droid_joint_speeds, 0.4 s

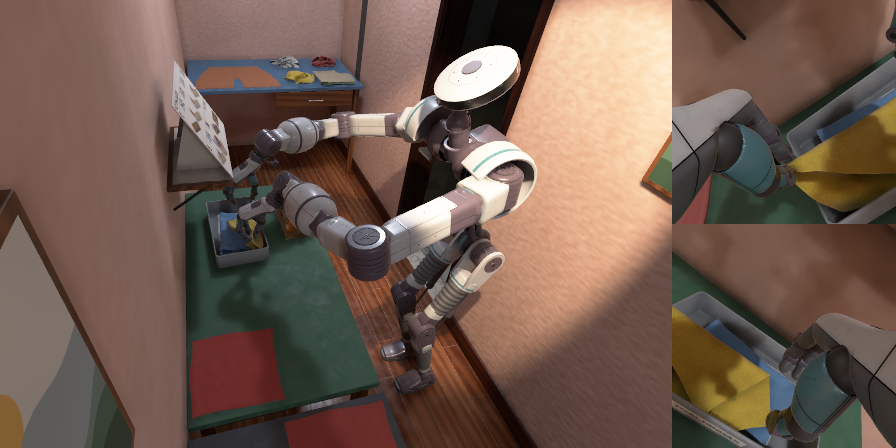R joints 68 59 -48 101 54 -64 29, 770 -355 145, 1 1 -100, 99 13 1, 55, tips 21 20 153, 30 96 154, 6 96 154. L joints 102 19 -94 97 38 -76 84, 770 -116 147, 10 0 -100, -99 4 -10, 0, tips 21 -44 154, 32 -64 155, 7 -64 154. Torso joints 496. Base. Camera 861 1038 1110, -27 -74 -62, -96 29 7

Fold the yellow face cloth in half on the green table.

[0.00, -0.06, -0.03, 0.23, -0.17, -0.17, 0.29, 0.53, 0.000, 0.000, 0.000, 0.000, 0.000, 0.000, 0.000, 0.000, 0.000, -0.01, 0.24, 0.01, 0.18, 0.08, 0.05, -0.09, 1.00, 0.000, 0.000, 0.000, 0.000, 0.000, 0.000, 0.000, 0.000, 0.000, 0.003, 0.000, 0.000, 0.000]
